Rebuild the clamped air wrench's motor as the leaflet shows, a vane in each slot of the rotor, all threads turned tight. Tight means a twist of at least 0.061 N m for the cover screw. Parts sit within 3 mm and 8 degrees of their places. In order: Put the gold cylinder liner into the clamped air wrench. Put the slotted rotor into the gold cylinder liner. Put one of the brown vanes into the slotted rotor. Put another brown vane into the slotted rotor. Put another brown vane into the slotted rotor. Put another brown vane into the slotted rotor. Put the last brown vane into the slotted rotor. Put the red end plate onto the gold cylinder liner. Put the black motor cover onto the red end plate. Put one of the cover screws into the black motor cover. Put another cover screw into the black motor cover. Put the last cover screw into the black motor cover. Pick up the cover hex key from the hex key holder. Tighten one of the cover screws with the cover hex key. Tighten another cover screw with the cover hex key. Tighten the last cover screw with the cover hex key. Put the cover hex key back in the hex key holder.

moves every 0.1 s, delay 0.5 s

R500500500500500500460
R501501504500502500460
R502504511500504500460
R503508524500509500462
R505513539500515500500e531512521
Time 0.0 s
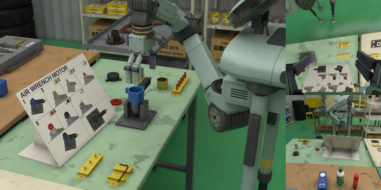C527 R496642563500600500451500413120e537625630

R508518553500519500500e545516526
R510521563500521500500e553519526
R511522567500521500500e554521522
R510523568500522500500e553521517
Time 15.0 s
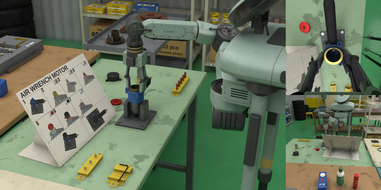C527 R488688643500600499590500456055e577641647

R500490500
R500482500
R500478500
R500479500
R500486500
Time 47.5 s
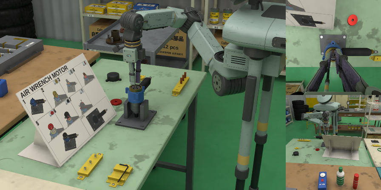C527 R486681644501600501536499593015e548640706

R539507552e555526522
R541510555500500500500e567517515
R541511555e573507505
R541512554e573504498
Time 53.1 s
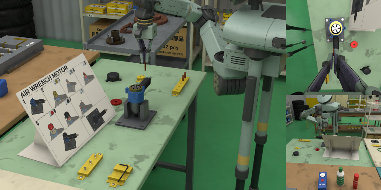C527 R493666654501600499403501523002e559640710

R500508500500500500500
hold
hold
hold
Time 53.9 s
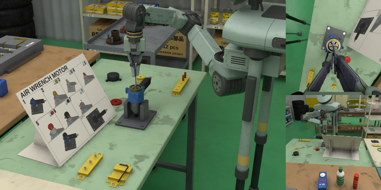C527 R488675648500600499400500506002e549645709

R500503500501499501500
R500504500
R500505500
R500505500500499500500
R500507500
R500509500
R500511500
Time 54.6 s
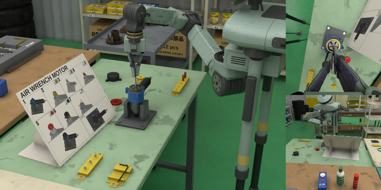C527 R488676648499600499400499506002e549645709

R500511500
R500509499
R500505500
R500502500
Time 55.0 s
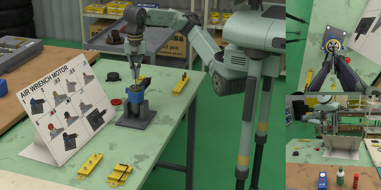C527 R488679648499600499400499505002e549646709

hold
hold
R500500500500500500510
R500500500500500500506
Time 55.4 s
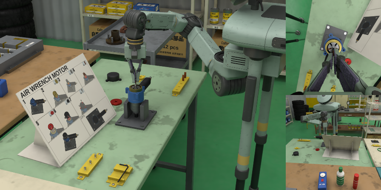C527 R488682648499600499400499505002e549648710

hold
hold
hold
hold
hold
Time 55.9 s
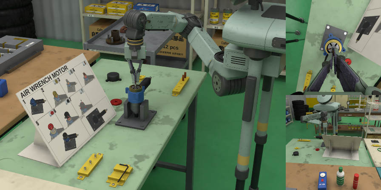C527 R488682648499600499400499505008e549648710

hold
hold
R500494501500501500503
R502489503500502500503
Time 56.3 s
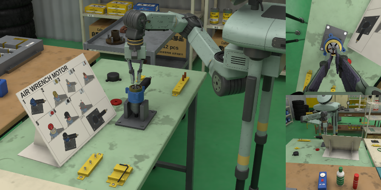C527 R488682648499600499400499505012e549648710

R510488513500507500503
R519492526500515500500
R529498541500525500500
R536503550500531500500
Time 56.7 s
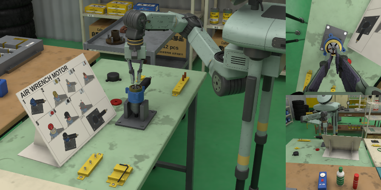C527 R488682648499600499400499505012e549648710

R540507555500535499500e571504512
R540508556500536499500
R541510557500538499500
R541512556500537499500e573497489
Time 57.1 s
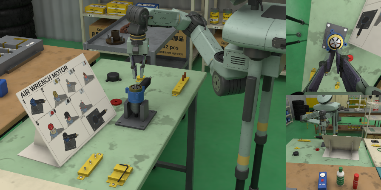C527 R495678658499600500403499525015e561647714

R541514557500537499500e571493482
R540514556500536499500e560498481
R539516555500536500500
R540519556501537499500
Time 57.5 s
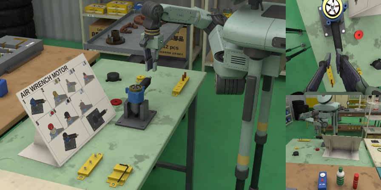C527 R510681678499600500423499564015e590650717

R539522553501536499500
R537527551501536499500
R531533544501532500500
R522536532501524500500
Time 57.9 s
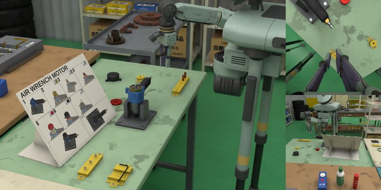C527 R528688704499600499473501596015e616650710

R513535518501515499500
R505531508
R500523502501502500500
R499516500
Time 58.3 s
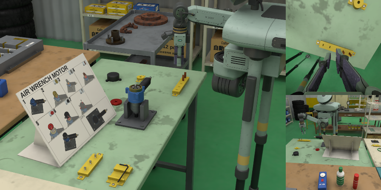C527 R544699725499600499522501597015e630654704

R499508499
hold
hold
hold
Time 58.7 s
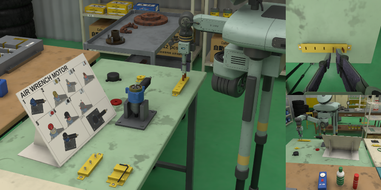C527 R547711730500600500536500593015e633660703

hold
hold
hold
hold
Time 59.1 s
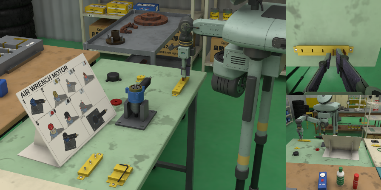C527 R547713729500600500536500593015e633661703

R501500500500500500485
hold
R500500500
hold
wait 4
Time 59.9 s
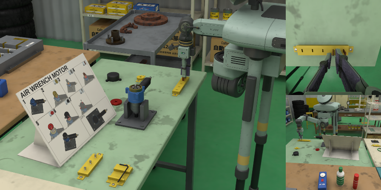C527 R547713729500600500536500593005e633661703

hold
hold
R500494500
R500486499500499500500
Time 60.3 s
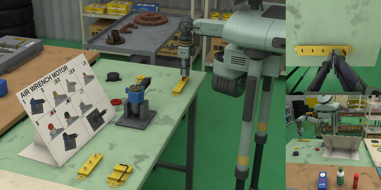C527 R547713729500600500536500593002e633661703

R497473495500498500500
R493464489500495500500
R484459477500490500500
R475460464499485500500
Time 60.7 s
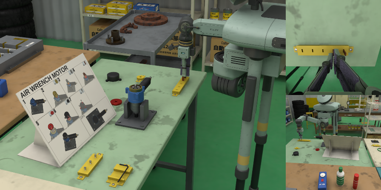C527 R547713729500600500536500593002e633660703

R468464455499481499500
R465468449499479499500
R464474447499478500500
R464477447499478501500
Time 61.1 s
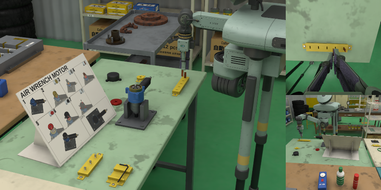C527 R544699725499600501529499596002e631654703

R462479445499477501500e453489514
R461481444499478500500e443497518
R461483444499478500500e438494513
R462484446500478500500e440487504
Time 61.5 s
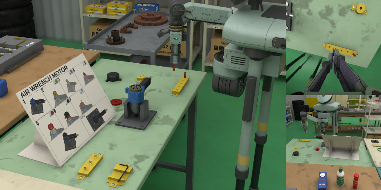C527 R530686705500600501501499600002e618645707

R462483444500478501500
R462485444499478501500
R462487445499478500500e431495493
R464490448499479500500e431502490
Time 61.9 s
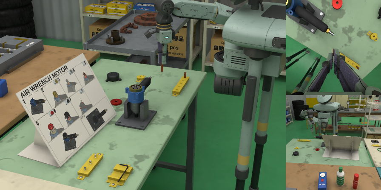C527 R515678683500600500470500595002e596642712

R467494454499481501500e441501486
R473498461500483501500
R481506473500488501500
R489513485500494501500
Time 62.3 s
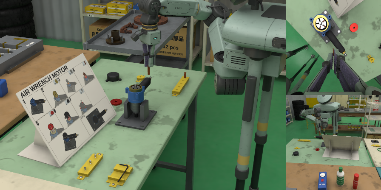C527 R500671660500600500442500581002e570635710

R495515494
R499512499
R500507500
hold
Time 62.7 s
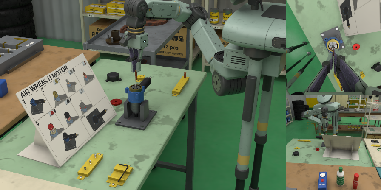C527 R488670643500600500424500566002e550635704

hold
hold
hold
hold
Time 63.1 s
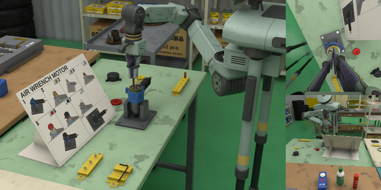C527 R487676642499600500423500564002e549637704

hold
R500501501
R500502501
R500503501
R499503501
R499504500
R500506500
R501509500
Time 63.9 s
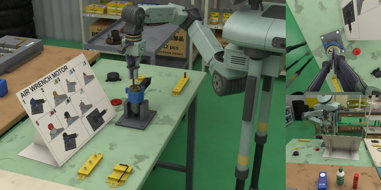C527 R487676642499600500423500564002e549637705

R500511501
R500511500
R500510500
hold
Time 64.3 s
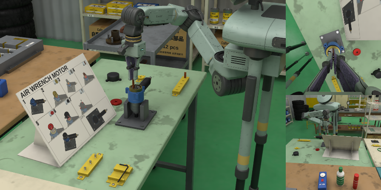C527 R487678642500600500423500564002e548638705

hold
hold
R500500500500500499510
R500500500500500499506
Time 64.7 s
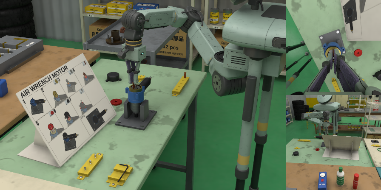C527 R487682642500600500423500564002e548640706

R500500500500500500500
hold
hold
hold
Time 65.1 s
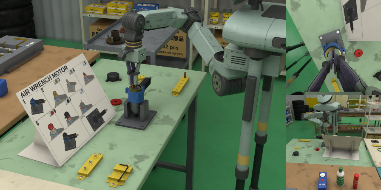C527 R487682642500600500423500564008e548640706

R500494500
R502489503500501500503
R509489513500504500503
R517494526500509500503
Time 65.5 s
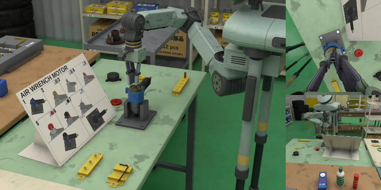C527 R487682642500600500423500564012e548640706

R526500541500514500500
R533505550500518500500
R537510556500520500500
R538512557500521499500
R538514557500521499500
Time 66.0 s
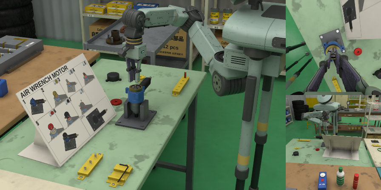C527 R489679646500600500426500567015e554639708

R539515558500522499500
R538516558500522499500e563513496
R538516558501522499500e563501486
R537517557501521499500e557503484
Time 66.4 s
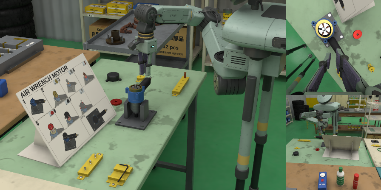C527 R503681666499600500445500584015e579645715

R538517557501521500500
R537518556500521500500
R537519557501522499500e538499481
R536521556501522499500e532494480
